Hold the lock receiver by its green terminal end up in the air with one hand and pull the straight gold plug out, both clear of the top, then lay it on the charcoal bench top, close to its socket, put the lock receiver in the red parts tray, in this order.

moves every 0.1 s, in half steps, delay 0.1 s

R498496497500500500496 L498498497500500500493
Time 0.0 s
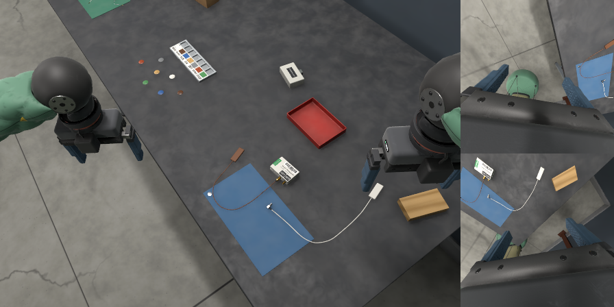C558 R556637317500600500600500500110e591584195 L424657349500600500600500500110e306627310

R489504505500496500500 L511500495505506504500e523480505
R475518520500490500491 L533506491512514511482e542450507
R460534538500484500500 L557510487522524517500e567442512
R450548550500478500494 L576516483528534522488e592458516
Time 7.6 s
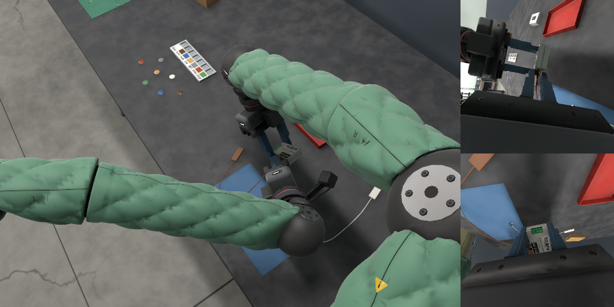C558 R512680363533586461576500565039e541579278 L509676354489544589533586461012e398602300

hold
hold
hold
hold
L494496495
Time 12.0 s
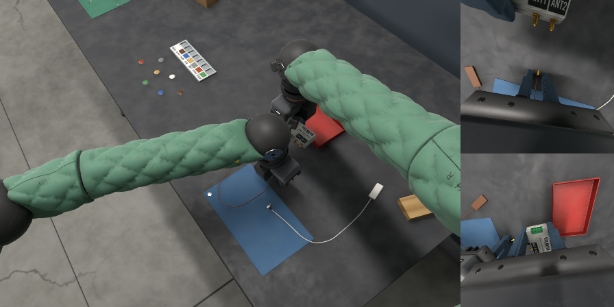C558 R521684381500600500576500565039e561590265 L511699356514598512565500424025e383639310

R500496500 L497492495
R510498515 L486478488
R522502531 L471460476
R529504541 L459450466
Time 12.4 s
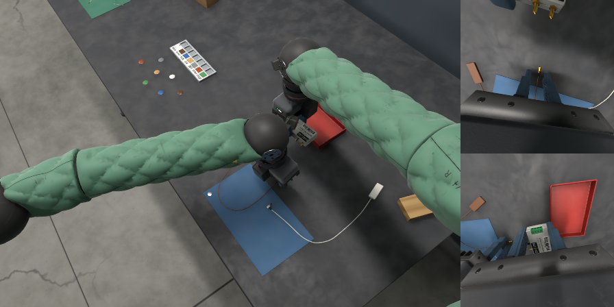C558 R523685383500600500576500565039e561590266 L510696354513598511565500424024e381638311

R532506541 L450446457500500500504
R532504541 L444444452e449492511
R532502541 L440442447500500500506
R532502541 L438442446
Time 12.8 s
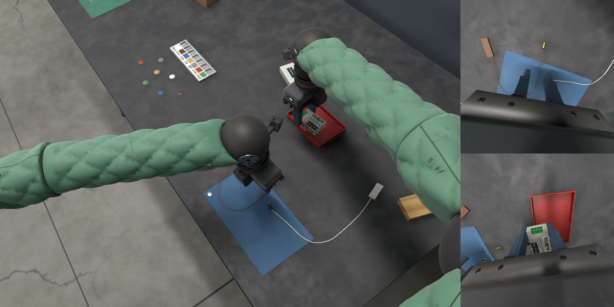C558 R530687392500600500576500565039e557594272 L499686346514598512565500424030e369633313

R528504536 L443448450
R517502525 L463464468
R507498510
hold
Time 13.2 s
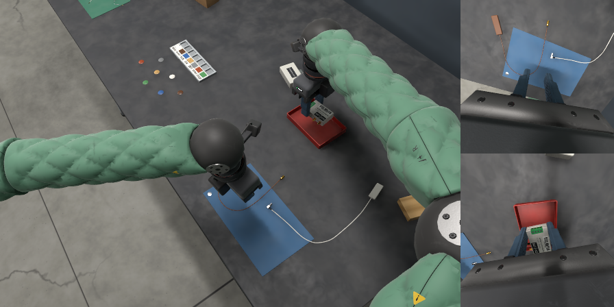C558 R534688399500600500576500565039e554597277 L490678338514598512565500424030e357628315

R500494497
L498496497
hold
hold
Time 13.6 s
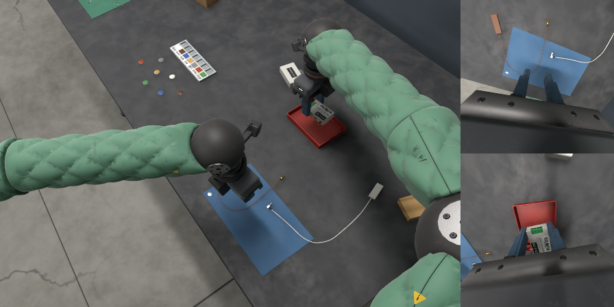C558 R535688399500600500576500565039e554597277 L490678338513598512565500424030e357628315

R497514495500498500500e478518525
R498530494498498501500e472516527
R499536496e470518531
R499530498e474518528
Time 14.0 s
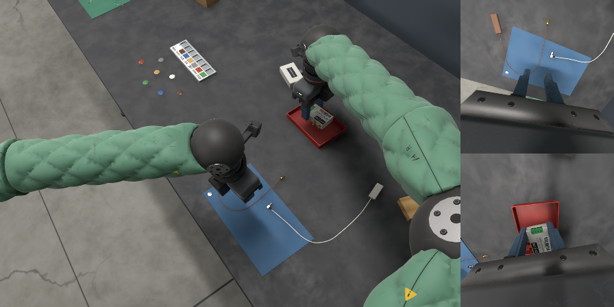C558 R535692399500600500575500566039e552597278 L490678338513598512565500424030e357629315

R498524497e475518527
R498514497502500499512e478518525
hold
R498498497
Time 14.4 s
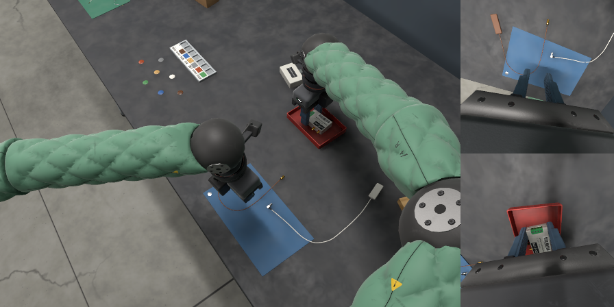C558 R535698399500600500575500566044e550596279 L490678338513598512565500424030e357629315

hold
R498492497
R498468497
R498438497500500500504
R494412492
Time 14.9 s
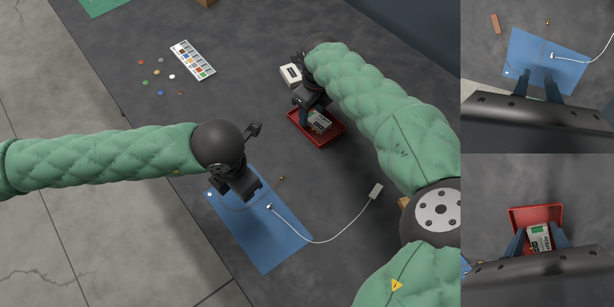C558 R535696399500600500575500566051e550595279 L490678338513598512565500424030e357629315

R492398486500500500505
R489392481
R490398483
R494434487
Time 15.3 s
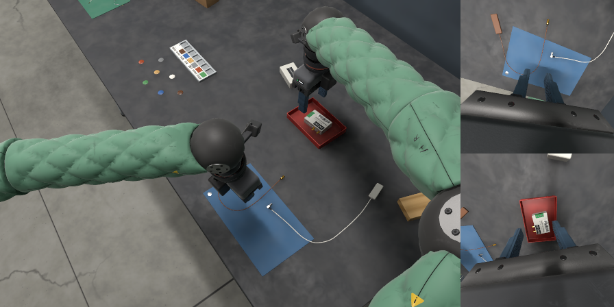C558 R533677397500600500575500566060e551586274 L490678338513598512565500424030e357629315

R497472495
hold
hold
hold
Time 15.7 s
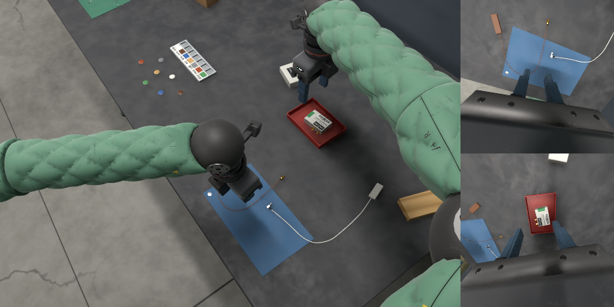C558 R533669396500600500575500566060e551583272 L490678338513598512565500424030e358629315

hold
hold
hold
R498496497
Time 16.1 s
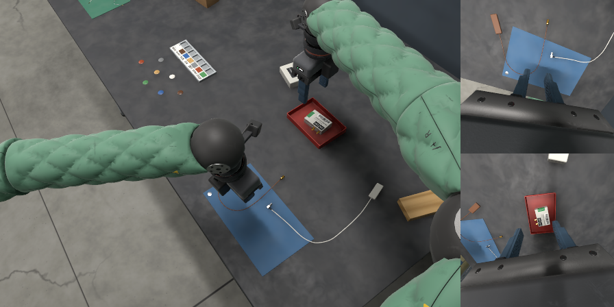C558 R533669396500600500575500566060e551583272 L490678338513598512565500424030e357629315

hold
hold
hold
hold
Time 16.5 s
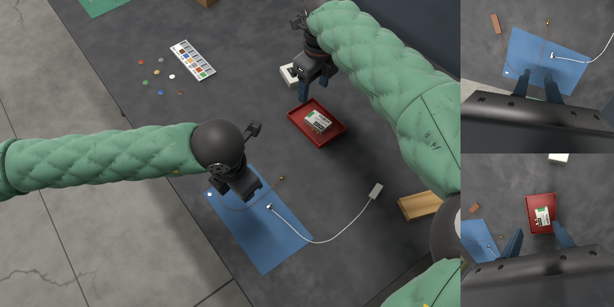C558 R533669396500600500575500566060e551583272 L490678338513598512565500424030e357629315

hold
hold
hold
hold
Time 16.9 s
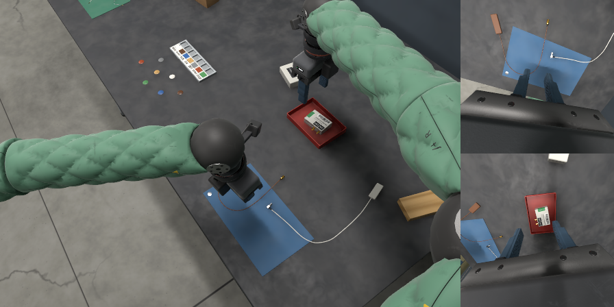C558 R533669395500600500575500566060e551583272 L490678338513598512565500424030e357629315

done
